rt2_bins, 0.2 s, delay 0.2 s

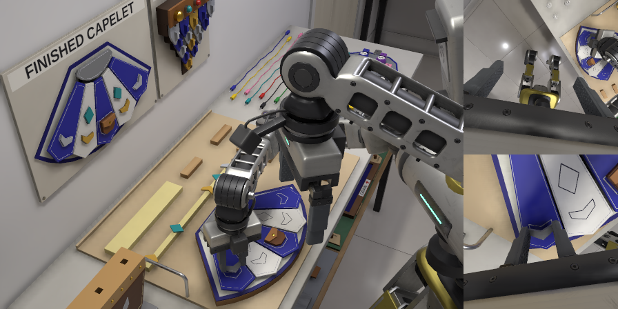R 432 -158 890, 0 0 -100, -98 -17 0, 35. L 393 95 1299, 0 0 -100, 0 -100 0, 110. Base. Camera 587 583 1800, -16 -76 -63, -98 21 0

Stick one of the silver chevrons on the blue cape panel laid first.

0 128 128 122 128 128 128 195 128 128 128 128 128 128 0 128 128 128
